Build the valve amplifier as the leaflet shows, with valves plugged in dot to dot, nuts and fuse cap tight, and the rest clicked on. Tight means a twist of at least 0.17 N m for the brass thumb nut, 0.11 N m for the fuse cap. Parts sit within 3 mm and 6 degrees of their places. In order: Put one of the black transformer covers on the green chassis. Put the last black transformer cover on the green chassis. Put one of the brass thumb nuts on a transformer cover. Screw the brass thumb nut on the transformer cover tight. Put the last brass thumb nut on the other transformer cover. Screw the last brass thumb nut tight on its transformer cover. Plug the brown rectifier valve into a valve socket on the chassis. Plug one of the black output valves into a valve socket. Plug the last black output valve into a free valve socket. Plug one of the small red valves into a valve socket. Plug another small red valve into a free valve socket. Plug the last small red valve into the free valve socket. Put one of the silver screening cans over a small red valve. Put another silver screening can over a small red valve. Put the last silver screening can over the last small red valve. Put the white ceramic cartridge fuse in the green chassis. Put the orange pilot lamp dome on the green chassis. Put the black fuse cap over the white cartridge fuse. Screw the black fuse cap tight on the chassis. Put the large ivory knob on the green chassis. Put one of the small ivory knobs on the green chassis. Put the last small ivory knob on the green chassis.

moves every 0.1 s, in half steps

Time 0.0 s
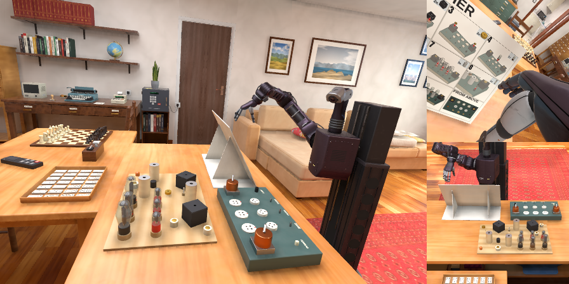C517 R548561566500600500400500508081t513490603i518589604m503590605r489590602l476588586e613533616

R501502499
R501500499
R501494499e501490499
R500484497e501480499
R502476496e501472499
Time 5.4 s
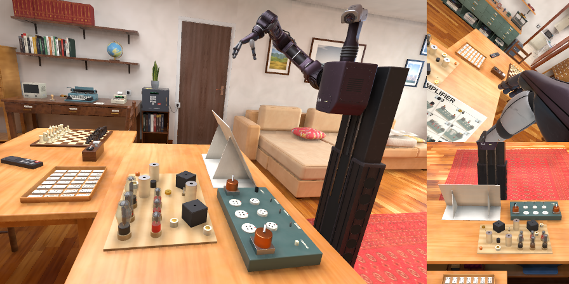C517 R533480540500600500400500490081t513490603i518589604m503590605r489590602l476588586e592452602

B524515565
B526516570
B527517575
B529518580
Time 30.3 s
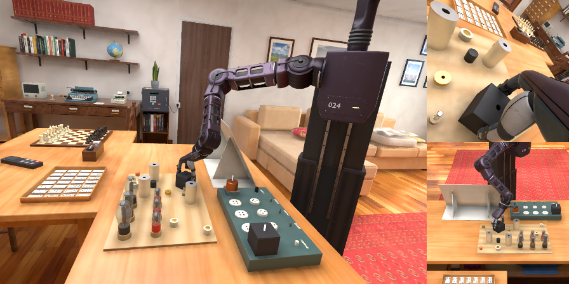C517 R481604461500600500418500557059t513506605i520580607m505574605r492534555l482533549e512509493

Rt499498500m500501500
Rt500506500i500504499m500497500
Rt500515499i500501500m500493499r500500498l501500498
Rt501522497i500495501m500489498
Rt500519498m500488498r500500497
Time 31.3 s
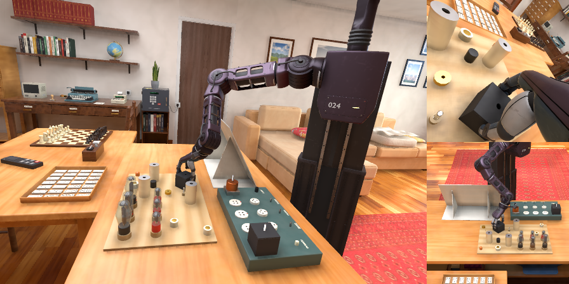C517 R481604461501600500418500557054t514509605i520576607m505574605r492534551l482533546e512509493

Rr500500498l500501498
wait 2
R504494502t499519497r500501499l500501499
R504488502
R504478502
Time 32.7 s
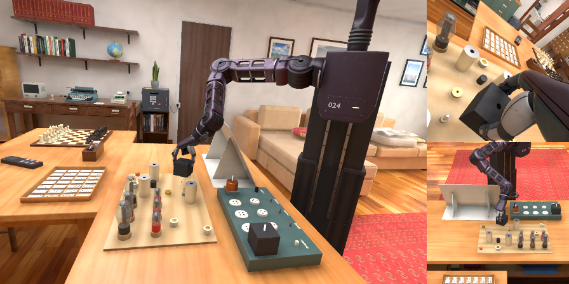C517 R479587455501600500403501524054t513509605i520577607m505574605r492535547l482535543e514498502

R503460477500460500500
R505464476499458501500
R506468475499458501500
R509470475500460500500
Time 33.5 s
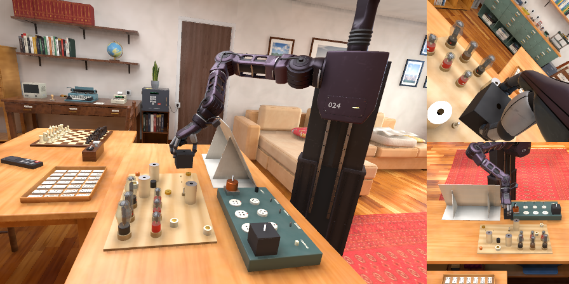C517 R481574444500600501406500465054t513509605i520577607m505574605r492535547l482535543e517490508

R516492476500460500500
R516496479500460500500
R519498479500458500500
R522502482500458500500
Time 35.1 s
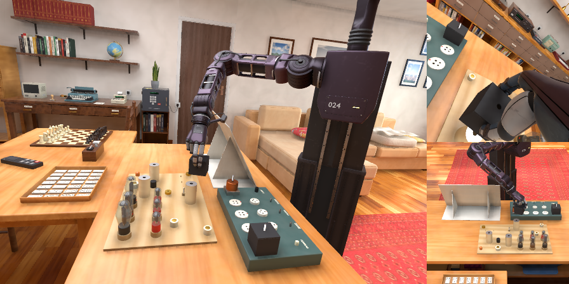C517 R496573429501600500493500400054t512509605i520577607m505574605r491536547l482535543e516490506

R533498491500458503500
R533500491500460500500
R533500494500460500500
R533500497501458501500
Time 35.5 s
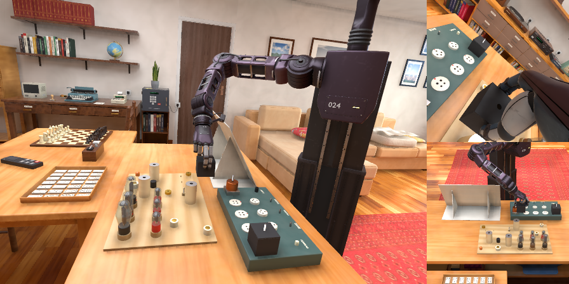C517 R500573428500600500518500402054t512510605i520577607m505574605r491536547l482535543e515493504

R531500498501458501500
R530500499500460500500
R531500501500460500500
R532500502500460500500t501519497
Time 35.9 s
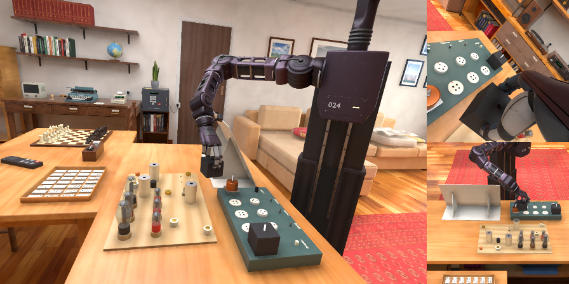C517 R506572428500600500545500411054t512510605i520577607m505574605r491536547l482535543e514495502

R531500504501458501500
R530500505501460501500
R528502506500460500500
R529502508500458500500
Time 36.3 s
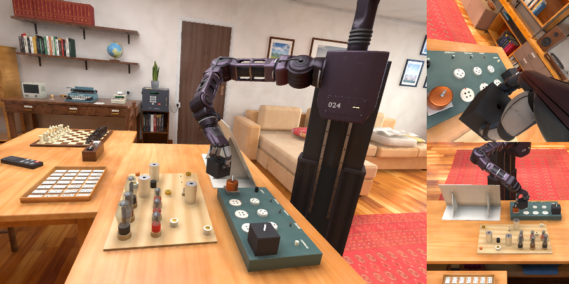C517 R512573428499600500571500430054t513510605i520577607m505574605r491536547l482535543e513497500

R528500509500460500500
R529500511500460500500
R528500512501460501500
R526500513501458501500
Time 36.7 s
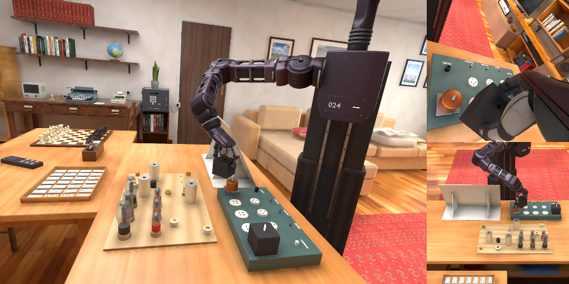C517 R516573430499600500588500453054t513510605i520577607m505574605r491536547l482535543e512499498

R525502515500460500500
R525502518500460500500
R525504518501460501500
R524504519501458501500
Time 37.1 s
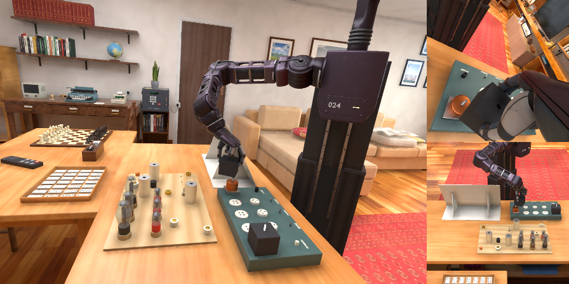C517 R521573434499600499598501479054t513510605i520577607m505574605r491536547l482535543e512501496

R522504518500460500500
R519504520500460500500
R519506520500460500500
R518510522501460501500
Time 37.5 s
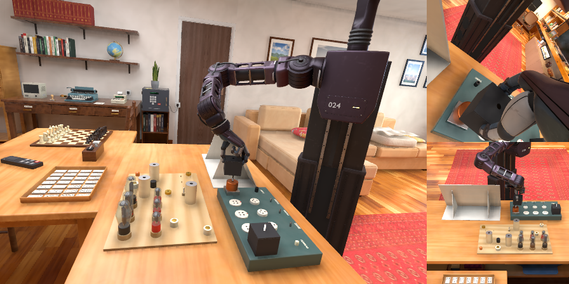C517 R524574437499600499600501504054t513510605i520577607m505574605r491536547l482535543e511503494

R516512520501462501500
R511510514501474501500
hold
hold
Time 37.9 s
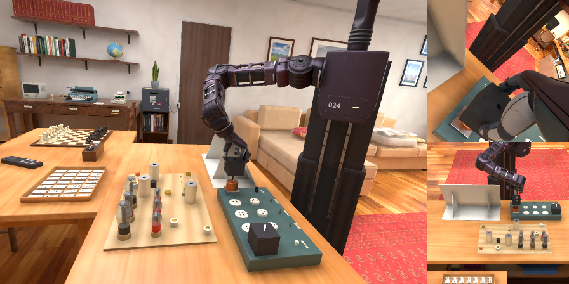C517 R526576440499600499596501526054t513510605i520577607m505574605r491536547l482535543e511505492

hold
R504512502500504497500
R506524503
R504540504500502497500
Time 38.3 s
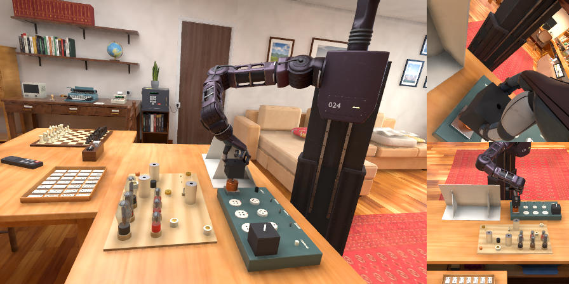C517 R526579440501600499597499525054t513510605i520577607m505574605r491536547l482535543e511506492

R503550503
R504556502
R504554502
R504538502
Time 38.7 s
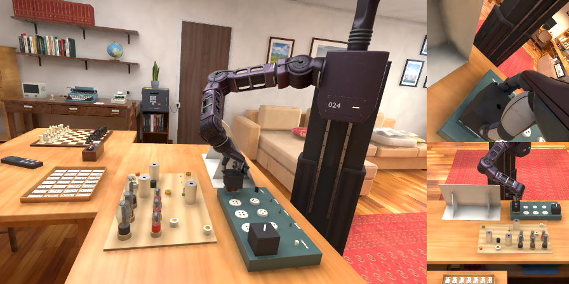C517 R526589440502600500597498525054t513510605i520577607m505574605r491536547l482535543e511511489

R504522502
R506516500
R504518502
R504514502
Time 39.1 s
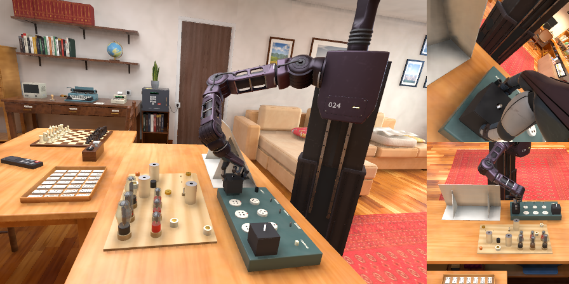C517 R526593440502600499597499525054t513509605i520577607m505574605r491536547l482535543e511513488

hold
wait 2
R504500502
hold
R504506502
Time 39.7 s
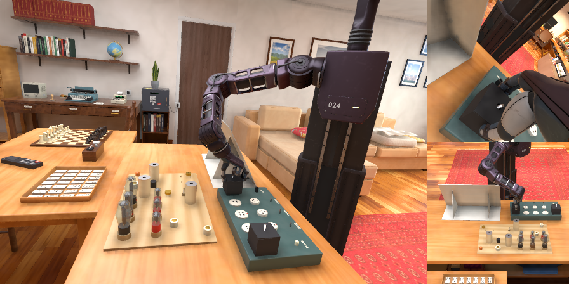C517 R526593440501600499597499525054t513509605i520577607m505574605r491536547l482535543e511513488

R504510502
R504514502
R504512502
R504508502
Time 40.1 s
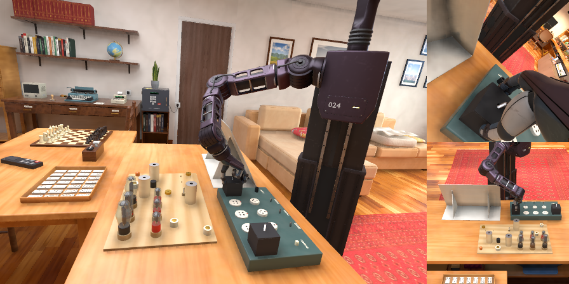C517 R526596440502600499597499525054t513510604i520577607m505574605r491536547l482535543e511515487

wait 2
Rt500510499i500499500m500492499
R503502500t500500501i500500501m500499500
Rt500498500i500502500m500502500
Rt500496500i500504500m500504500
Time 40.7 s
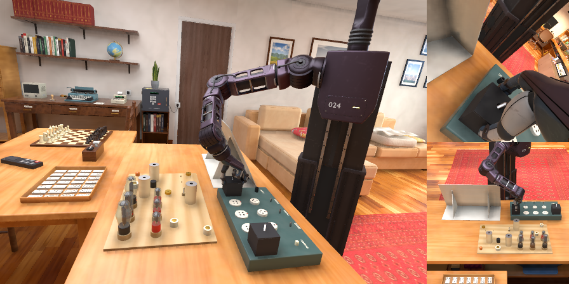C517 R526596440501600499597499525058t513507605i520580607m505575605r491536547l482535543e511515487

Rt500487499i500505499m500509500r500500501l500500501
Rt500486499i500509497m500507500r501497503l501498504
Rt500491499i500508497r500499504l500499503
Rt500498500r500499503l501499504
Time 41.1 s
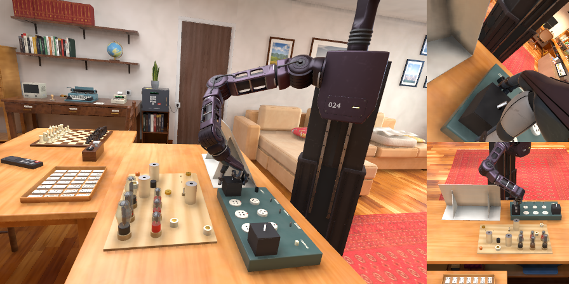C517 R526596440501600499597499525079t513493604i520587605m505583605r492534550l482534546e511515487

Rt500502500i500500501r500500505l500499503
Ri500496501e496496487
Rt500501500i500495501r500500503l500499502e493490484
Re491484479
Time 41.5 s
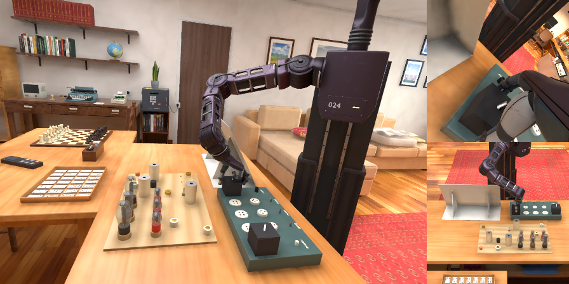C517 R526596440501600499597499525076t513495604i520584605m505583605r492534554l482533549e511513486

R504500502r500500501e492486480
Re491482476
Re491480473
Re492482474
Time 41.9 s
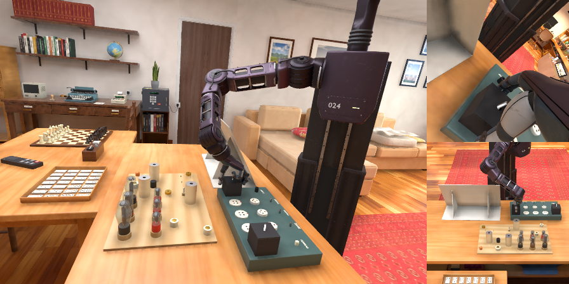C517 R526596440501600499597499525076t513495604i520583605m505583605r492534555l482532550e509509483

R504500502e494486476
Re494484476
Re492482469
Re493480463
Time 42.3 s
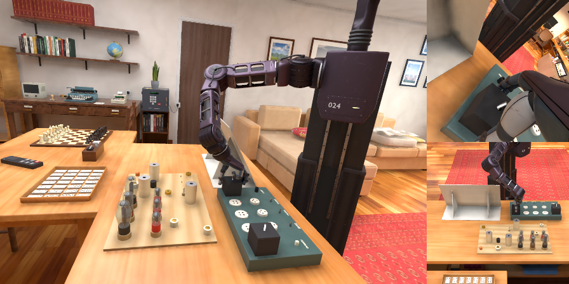C517 R526596440501600499597499525076t513495604i520583605m505583605r492534555l482532550e508505479

Re494478467
hold
hold
hold
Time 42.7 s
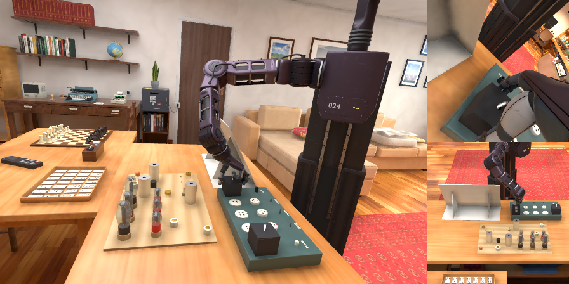C517 R526596440501600499597499525076t513495604i520583605m505583605r492534555l482532550e507502476

R500480503500504500500
R496460501500510500500
R496458501500522500500e506496541
R497472503501534501500e509510541
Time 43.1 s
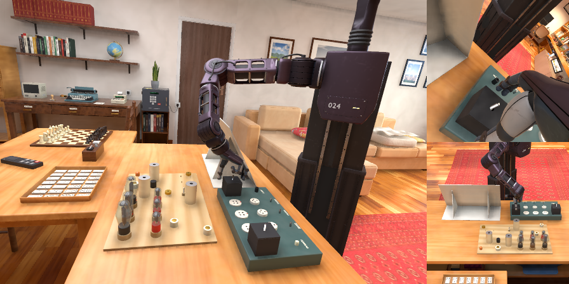C517 R524590440501600498598499517076t513495604i520583605m505583605r492534555l482532550e508500482

R494482503501540501500e509508538
R492482500500540500500
R490484498500540500500
R487486498500540500500
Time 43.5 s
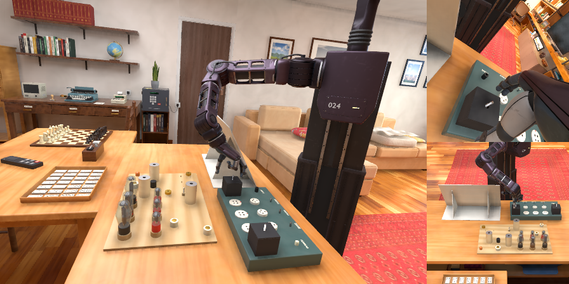C517 R522586440501600499599499489076t513495604i520583605m505583605r492534555l482532550e510501491

R486490500500540500500
R483492500500542500500
R482494501500542500500
R480494499501540501500t500508500i500494500m500494500
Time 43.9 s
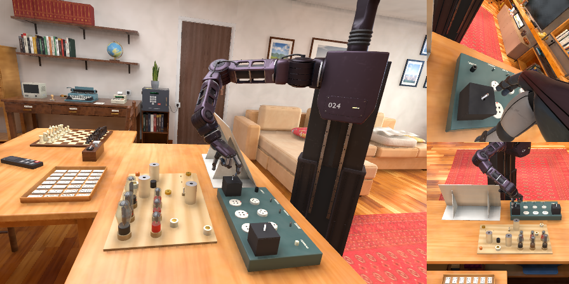C517 R518584439501600499594499465076t513495604i520583605m505583605r492534555l482532550e512500497

R480496499501540501500t500514500i500488500m500488500
R480498499500540500500t500513500i500488500m500488500
R480498499500540500500t500512500i500488500m500488500
R480498499500540500500t500506500i500495500m500495500
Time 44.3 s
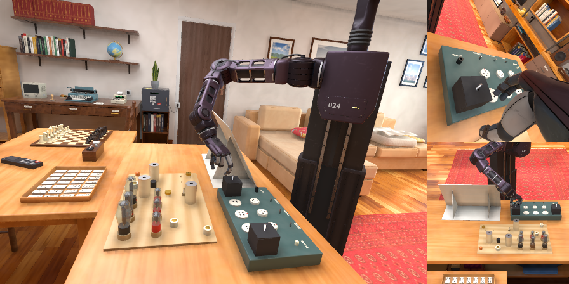C517 R513584439500600499578499437047t513510604i520569605m505570605r492534555l482532550e514499501

R479500501500540500500t500504500i500495500m500495500
R479500501500540500500t500503500i500499500m500499500
R477500499501540501500t500510499i500495499m500495499r500500498l501501499
R477498499501540501500t500503500i500498500m500498500r500499500l501501500
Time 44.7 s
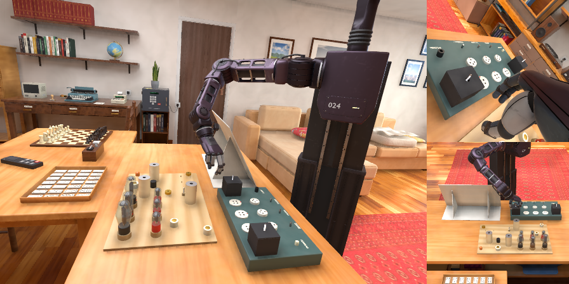C517 R507584439500600499557499418036t513516604i520564605m505565605r492534555l482533550e515498505

R477498499500540500500t500498500i501500500r500500501
R476498501500540500500r500500501l500500501
R476500501500542500500i500501500
R476500501501542501500
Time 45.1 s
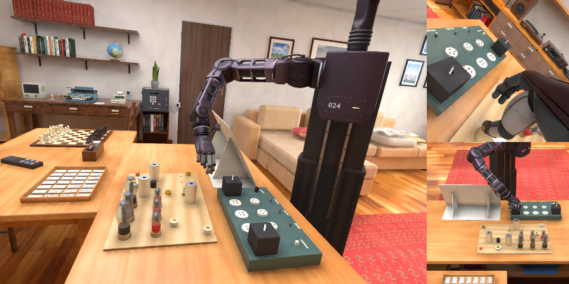C517 R502584438500600499536499407037t513515604i520564605m505564605r492534555l482533550e516497507

R476498501501540501500
R474498502500540500500
R473498501500540500500
R473498501500540500500
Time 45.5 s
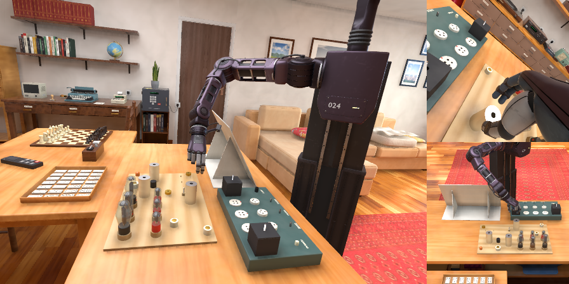C517 R495584439501600499508499400037t513515604i520564605m505564605r492534555l482533550e517496508

R473498501501540501500
R473498501501540501500
R472498499500540500500
R472500499500542500500
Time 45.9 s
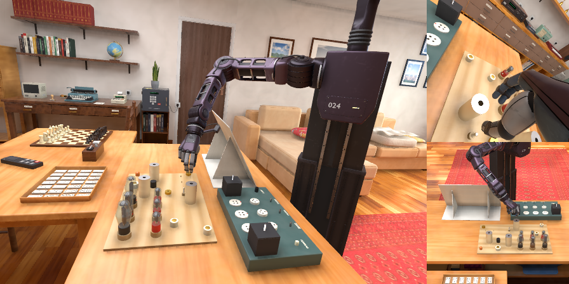C517 R487584439500600499477499403037t513515604i520564605m505564605r492534555l482533550e517496507

R470502503501542499500
R469504505503542500500
R464508506501542501500
R463512507501542501500
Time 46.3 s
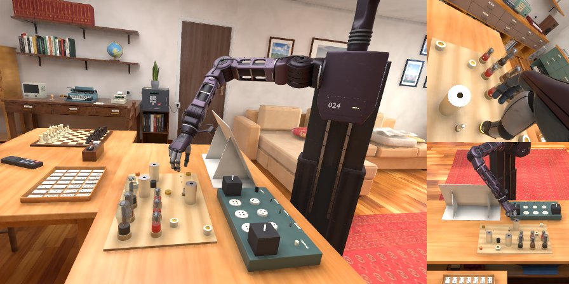C517 R479585441501600500453501412037t513515604i520564605m505564605r492534555l482533550e516496506

R463528510501542501500
R467544512501542501500
R474562511501540501500
R487572510500536500500
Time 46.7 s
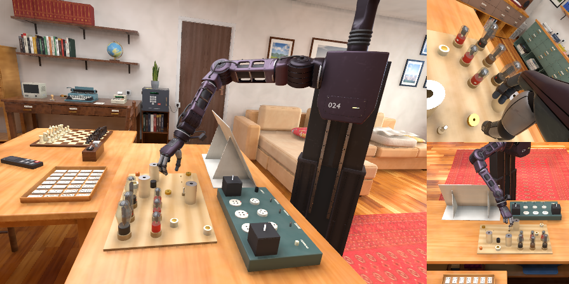C517 R468592443501600501428501431037t513515604i520564605m505564605r492534555l482533550e513500500

R500568506500528500500
R507556504500518500500e487536449
R508540503e491532459
R506526503500502503500e494528467
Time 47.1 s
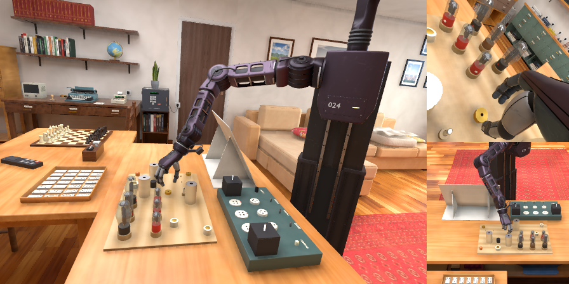C517 R467603443501600500419501441037t513515604i520564605m505564605r492534555l482533550e511506493

R508518506
hold
hold
hold
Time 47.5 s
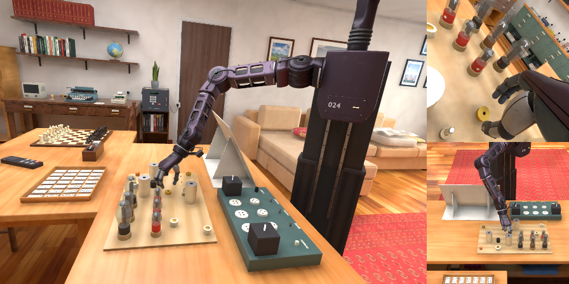C517 R467605443500600500419500441037t513515604i520564605m505564605r492534555l482533550e511507492

R507518502
R507532502
R507536502
R506528503t500505500i500495500m500495500
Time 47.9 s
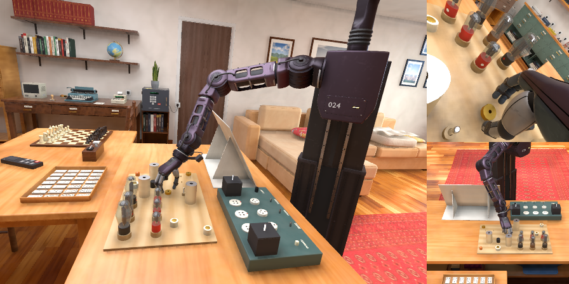C517 R467610443500600500419500441037t513515604i520564605m505564605r492534555l482533550e511510490

R508522503
R507516504i500495500m500495500
R507510504t500504500i500496500m500495500
Ri500496500m500495500
